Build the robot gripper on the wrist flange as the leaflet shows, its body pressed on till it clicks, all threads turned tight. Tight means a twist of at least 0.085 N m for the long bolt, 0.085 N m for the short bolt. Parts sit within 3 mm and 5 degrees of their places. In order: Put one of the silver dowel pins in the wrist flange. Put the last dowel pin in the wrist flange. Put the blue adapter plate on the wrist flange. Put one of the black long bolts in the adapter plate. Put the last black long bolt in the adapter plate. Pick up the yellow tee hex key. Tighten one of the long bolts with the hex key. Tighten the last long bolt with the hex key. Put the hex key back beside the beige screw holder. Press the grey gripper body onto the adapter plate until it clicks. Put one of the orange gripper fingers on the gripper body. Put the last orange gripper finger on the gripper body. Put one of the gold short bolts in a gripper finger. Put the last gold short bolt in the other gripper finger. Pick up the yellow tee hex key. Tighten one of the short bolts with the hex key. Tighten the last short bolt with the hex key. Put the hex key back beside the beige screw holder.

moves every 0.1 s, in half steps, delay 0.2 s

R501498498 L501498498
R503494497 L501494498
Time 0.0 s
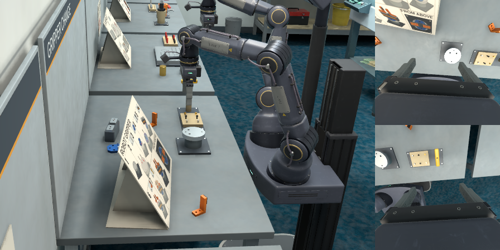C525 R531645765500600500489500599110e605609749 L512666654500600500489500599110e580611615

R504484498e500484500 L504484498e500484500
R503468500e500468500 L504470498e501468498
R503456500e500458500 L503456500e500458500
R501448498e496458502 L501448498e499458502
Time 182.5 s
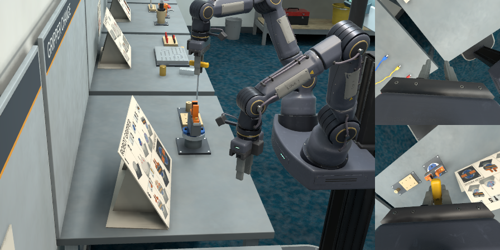C525 R522649670500600500472500404017e585586717 L555680548500600501559499581032e619583570

R503546500499498502500
R503522503e500500494
hold
hold
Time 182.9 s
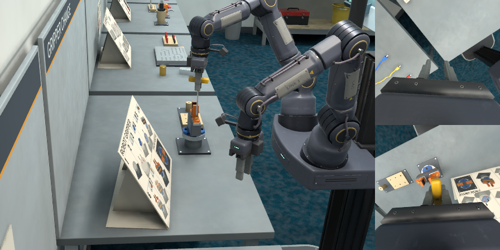C525 R522662666500600500484500401017e581588716 L555680548500600501559499581032e619583570

hold
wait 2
R502500504
hold
hold
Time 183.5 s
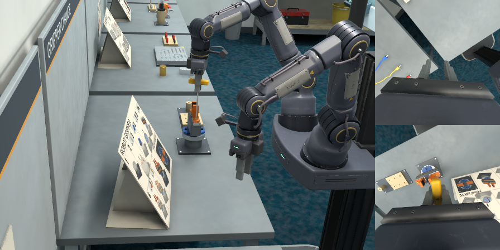C525 R522663666500600500483500401017e582587715 L555680548500600501559499581032e619583570

hold
hold
R504502501
R504508501
R502512501
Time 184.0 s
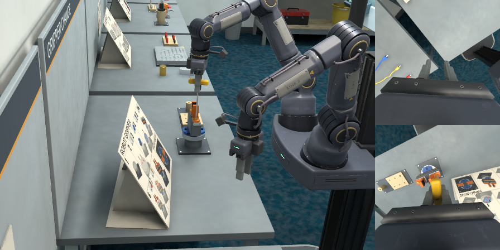C525 R522663666500600500483500401017e582587715 L555680548500600501559499581032e619583570

R502508501
hold
hold
R502500501500548500500
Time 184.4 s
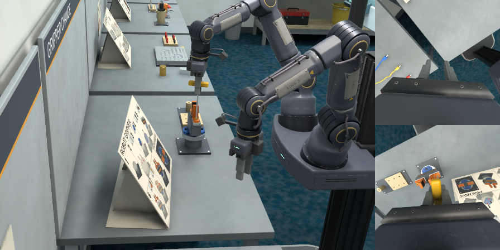C525 R523665666500600500483500401017e581588715 L555680548500600501559499581032e619583570

R502500501500596500500
R503500503500614500500
R503500503500616500500
R503500503500616500500
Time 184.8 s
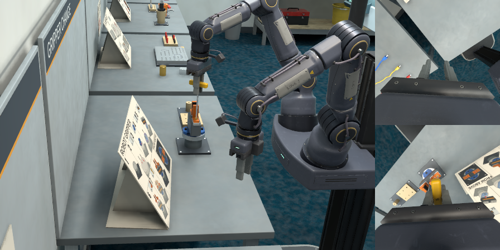C525 R523665666500600500442500419017e582587714 L555680548500600501559499581032e619583570

R502500501500616500500
R502500501500612500500
R502500501500614500500
R503500500500616500500
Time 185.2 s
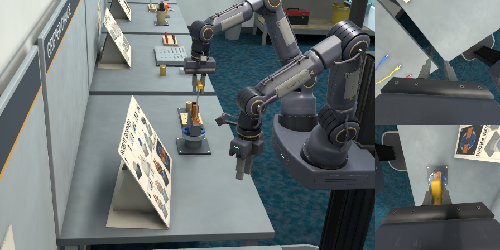C525 R523665666500600500400500492017e585585710 L555680548500600501559499581032e619583570

R503500500500614500500
R502500501500616500500
R502500501500614500500
R502500501500614500500
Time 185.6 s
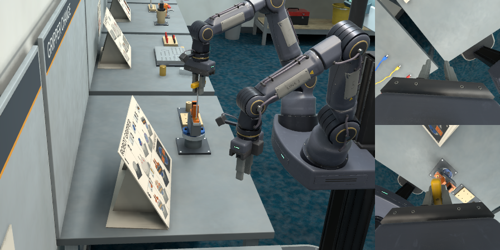C525 R523665666500600500422500563017e587584706 L555680548500600501559499581032e619583570

R502500501500614500500
R502500501500616500500
R502500501500616500500e513494469
R502500501500616500500
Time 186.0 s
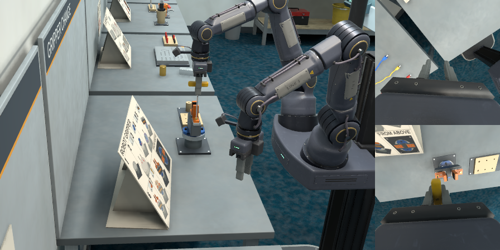C525 R523665666500600500507500600017e589583702 L555680548500600501559499581032e619583570

R503500500500614500500
R502500501500612500500
R503500503500614500500
R503500503500618500500
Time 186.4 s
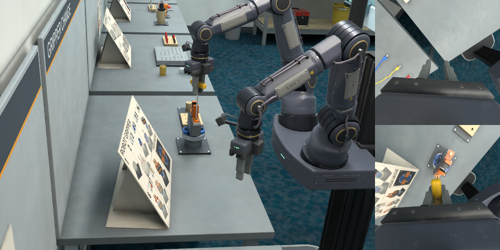C525 R523665666500600500580500560017e591582695 L555680548500600501559499581032e619583570

R502502501500614500500
R502502501500616500500
R502500501500606500500
R502494501500556500500
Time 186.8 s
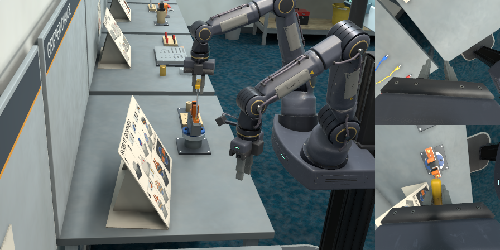C525 R523665666500600500597500477017e593581689 L555680548500600501559499581032e619583570

R502488501500500500500
R503488500500444500500
R503496503499406502500
R503498503499386502500
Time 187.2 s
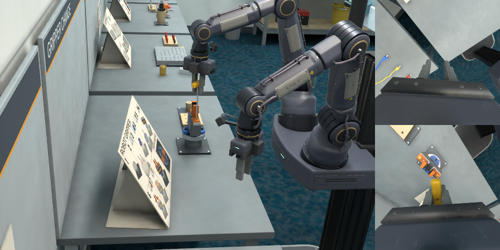C525 R522664666500600500588500452017e595582685 L555680548500600501559499581032e619583570

R503498503500386500500
R502498501500384500500
R502498501500384500500
R503498503500386500500
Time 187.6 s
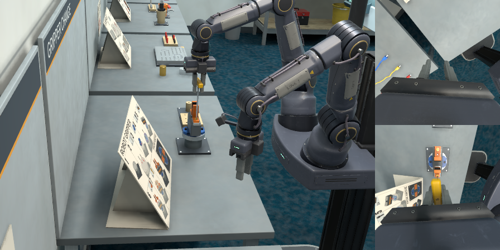C525 R523664666500600500594500533017e593581692 L555680548500600501559499581032e619583570

R503498503500386500500
R503500503500384500500
R502498501499386502500
R502498501499384502500
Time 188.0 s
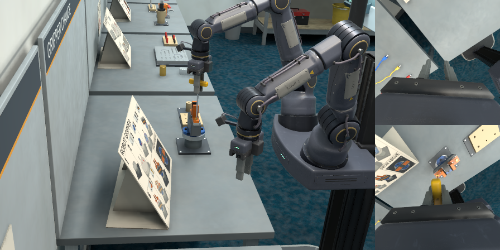C525 R523664666500600500537500593017e590582699 L555680548500600501559499581032e619583570

R503498503500384500500
R503500503500386500500
R500498503500386500500
R502498501502384501500
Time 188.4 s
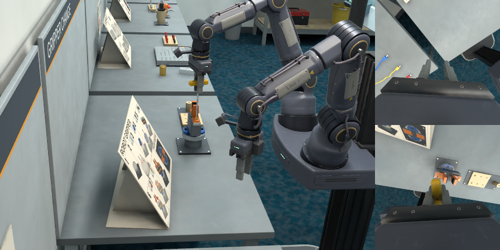C525 R523664666500600500453500588017e588583704 L555680548500600501559499581032e619583570

R502500501502386501500e492504512
R503500503500386500500
R502498501500386500500
R502498501499386502500
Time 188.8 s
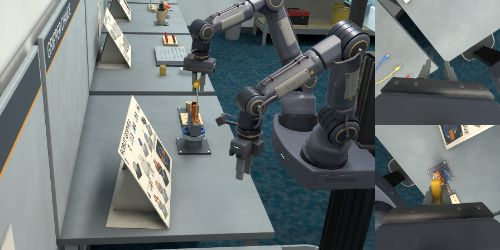C525 R523664666500600500402500521017e586584708 L555680548500600501559499581032e619583570

R502498501500386500500
R502498501500384500500
R502498501500386500500
R502500501500386500500
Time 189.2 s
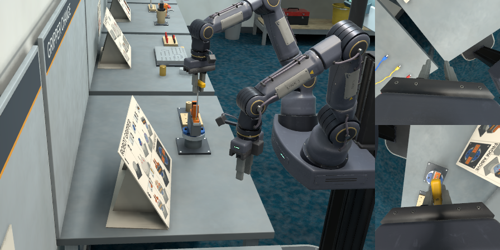C525 R523664666500600500420500439017e584585712 L555680548500600501559499581032e619583569

R502500501499394502500
R502506501499434502500
R503510503500476500500
R503508500500496500500
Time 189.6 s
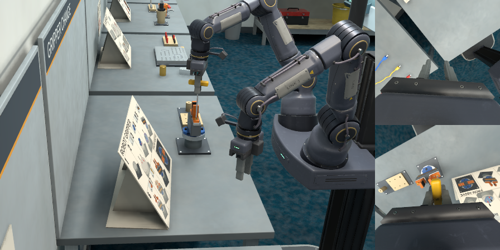C525 R522664666500600500487500401017e581587715 L555680548500600501559499581032e619583570

hold
hold
R502502501500550500500
R503502503500600500500
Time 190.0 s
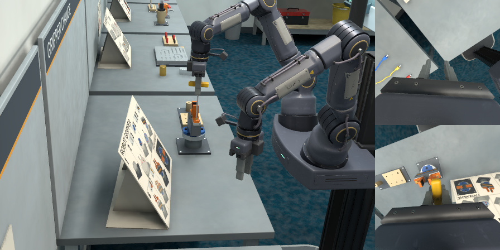C525 R523665666500600500492500400017e581588716 L555680548500600501559499581032e619583569

R503502503500618500500
R503502503500622500500
R502502501500620500500
R502502501500620500500
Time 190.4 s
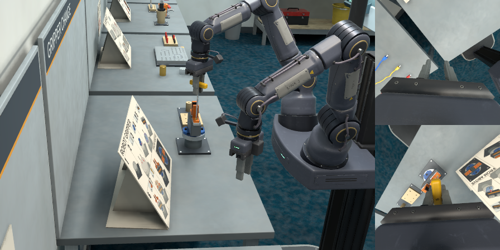C525 R523665666500600500431500428017e582586713 L555680548500600501559499581032e619583569

R503502500500622500500
R504502501500620500500e514492475
R504502501500622500500
R503502500500622500500
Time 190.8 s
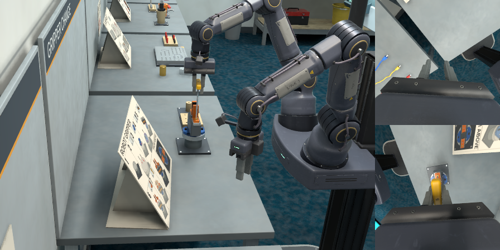C525 R523665666500600500400500508017e585585710 L555680548500600501559499581032e619583569

R502504501500620500500
R502504501500620500500
R502504501500622500500
R502504501500622500500
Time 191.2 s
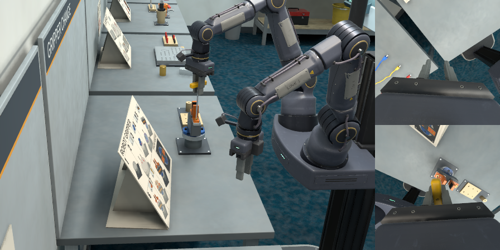C525 R523665666500600500443500582017e587583705 L555680548500600501559499581032e619583570

R502504501499618502500
R502504501499622502500
R502504501500622500500
R502504501500620500500
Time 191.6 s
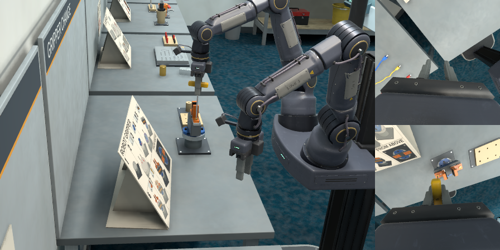C525 R523665666500600500529500596017e589582700 L555680548500600501559499581032e619583569

R502504501500622500500e513498464
R502504501500622500500
R502504501500622500500
R502504501500622500500
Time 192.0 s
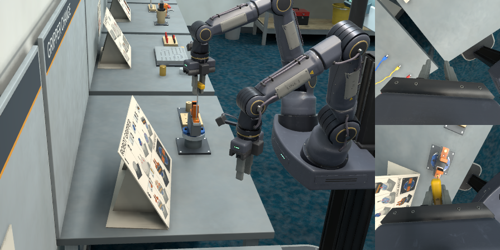C525 R523665666500600500592500538017e592582694 L555680548500600501559499581032e619583569

R503504503500622500500
R503502503502610501500
R504496501502560501500
R504490501500502500500
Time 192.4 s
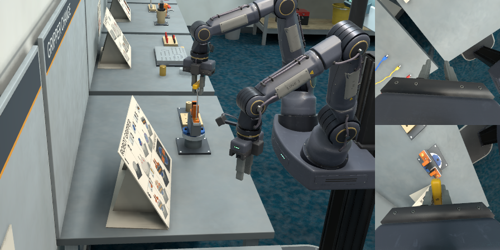C525 R522665666500600500588499452017e594582686 L555680548500600501559499581032e619583570

R503488503500446500500
R503492503500406500500
R502498501500388500500
R502498501498386499500
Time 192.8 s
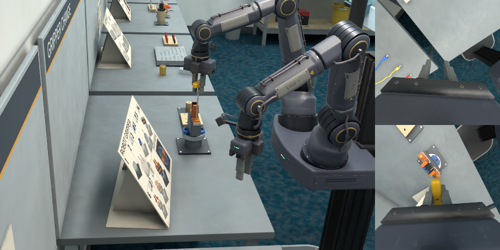C525 R523664666500600500593500463017e595582686 L555680548500600501559499581032e619583570

R502498501498388499500
R503498503499384502500
R503498503499382502500
R503498503500384500500
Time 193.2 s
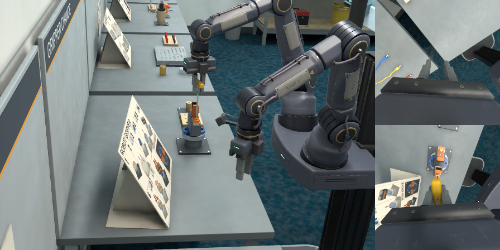C525 R523664666500600500589500546017e592581693 L555680548500600501559499581032e619583570

R502500501500384500500
R502500501500386500500
R503498503500386500500
R503498503500388500500
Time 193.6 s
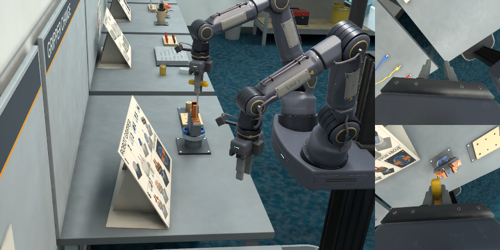C525 R523664666500600500522500598017e590582699 L555680548500600501559499581032e619583570

R503498503500384500500
R502498501500384500500e491504513
R500498503500386500500
R502500501500386500500
